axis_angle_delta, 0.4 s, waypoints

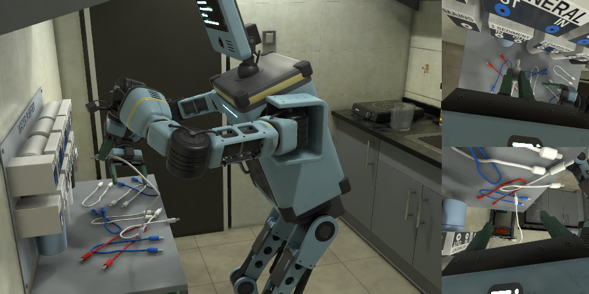R 482 -119 931, -7 78 -62, -93 -28 -25, 100. L 562 85 1105, 44 -14 -89, -2 -99 14, 14. Base. Camera 528 1377 1532, -23 -92 -31, -97 25 -1

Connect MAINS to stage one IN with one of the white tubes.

right position: 0.1 2.4 -4.6; rotation: 0.53 0.74 -0.42 21.0
left position: -0.3 -0.3 -2.8; rotation: -0.15 0.38 0.91 0.4; gripper: 0.0
base: -0.1 0.0 0.0
